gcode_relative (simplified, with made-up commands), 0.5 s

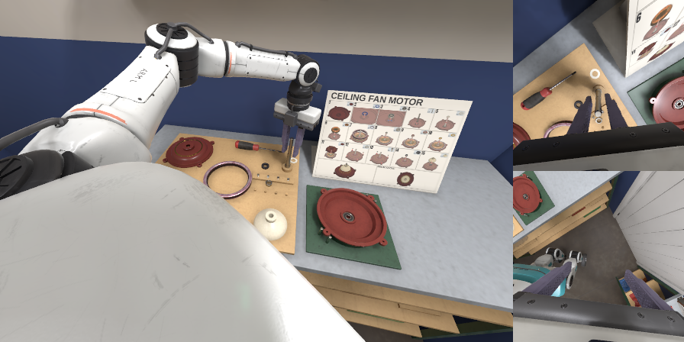R 272 -379 430, 0 0 -100, 0 -100 0, 128. L 544 371 102, 0 0 -100, 23 -97 0, 32. Base. Head 49 46. Camera 123 61 527, 45 53 -72, 76 -65 0

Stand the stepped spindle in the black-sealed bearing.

T2 G91 G1 X0.3 Y-0.3 Z-35.4
